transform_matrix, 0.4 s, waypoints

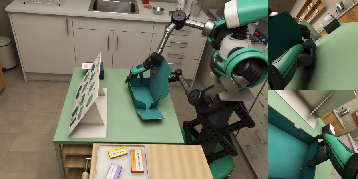R 560 -57 855, 7 -16 -99, 99 12 5, 61, tips 13 -5 125, 21 101 125, 6 39 63, -9 38 58, -21 37 55. L 458 -95 792, 58 23 -78, -72 -29 -62, 0, tips 33 -78 94, 29 -110 121, 6 -40 64, -10 -37 59, -22 -37 54. Base. Camera 572 1133 1683, -1 -80 -60, -99 -5 9
right matrix: -0.112 0.991 0.066 0.560 0.980 0.122 -0.158 -0.057 -0.165 0.047 -0.985 0.855; gripper: 0.061; thumb: 0.013 -0.005 0.125; index: 0.021 0.101 0.125; middle: 0.006 0.039 0.063; ring: -0.009 0.038 0.058; little: -0.021 0.037 0.055
left matrix: 0.374 -0.724 0.579 0.458 -0.927 -0.294 0.230 -0.095 0.004 -0.624 -0.782 0.792; gripper: 0.000; thumb: 0.033 -0.078 0.094; index: 0.029 -0.110 0.121; middle: 0.006 -0.040 0.064; ring: -0.010 -0.037 0.059; little: -0.022 -0.037 0.054
base: 0.000 0.000 0.000

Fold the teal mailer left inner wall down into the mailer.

right matrix: -0.188 0.979 0.078 0.560 0.968 0.198 -0.153 -0.054 -0.165 0.047 -0.985 0.851; gripper: 0.060; thumb: 0.009 -0.005 0.124; index: 0.021 0.100 0.125; middle: 0.005 0.041 0.064; ring: -0.010 0.038 0.058; little: -0.020 0.037 0.055
left matrix: 0.375 -0.725 0.578 0.458 -0.927 -0.297 0.230 -0.094 0.005 -0.622 -0.783 0.792; index: 0.028 -0.109 0.121; ring: -0.010 -0.038 0.060
